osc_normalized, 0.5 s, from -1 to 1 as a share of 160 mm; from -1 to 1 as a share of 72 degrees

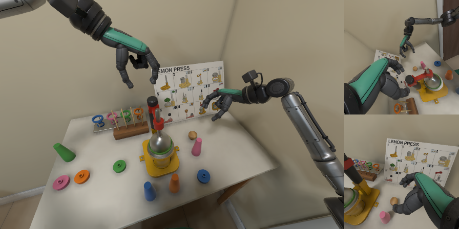R 508 -190 196, -9 54 -84, 99 17 1, 61, tips 15 9 125, 23 85 125, 6 85 125, -10 40 66, -21 39 59. L 486 53 347, -8 -8 -99, -31 95 -5, 50, tips 15 -14 124, 24 -79 125, 6 -79 125, -10 -40 66, -21 -39 59. Base. Camera 151 -7 523, 73 -7 -68, -8 -100 1

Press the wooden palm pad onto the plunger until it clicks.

[0.092, 0.147, -0.582, -0.218, -0.034, 0.055, -0.29, 0.000, 0.000, 0.000, 0.000, 0.000, 0.000, 0.000, 0.000, 0.000, 0.000, 0.000, 0.000, 0.000, 0.000, 0.000, -0.142, 0.325, -0.067, -0.125, 0.117, 0.203, -0.03, 0.000, 0.000, 0.000, 0.000, 0.000, 0.000, 0.000, 0.000, 0.000, 0.000, 0.000, 0.000, 0.000, 0.000, 0.000, 0.000, 0.000, 0.000]
